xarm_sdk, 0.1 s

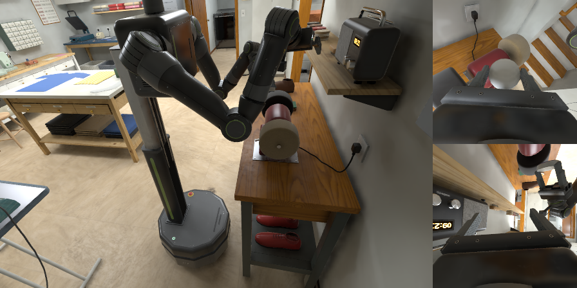R 563 -39 1364, 35 78 -52, -94 33 -13, 110. L 470 111 1184, 39 -67 -63, -70 -66 27, 69. Camera 459 -817 1553, -22 78 -59, 97 20 -9
right.set_servo_cartesian([562.6, -38.8, 1364.5, -165.7, 57.7, -97.0])
right.set_gripper_position(850)
left.set_servo_cartesian([469.6, 110.5, 1183.8, 156.8, -46.7, -29.5])
left.set_gripper_position(535)

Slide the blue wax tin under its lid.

right.set_servo_cartesian([560.4, -19.6, 1373.2, -159.6, 57.4, -87.7])
left.set_servo_cartesian([504.1, 97.8, 1223.1, 153.0, -46.7, -21.3])
left.set_gripper_position(458)
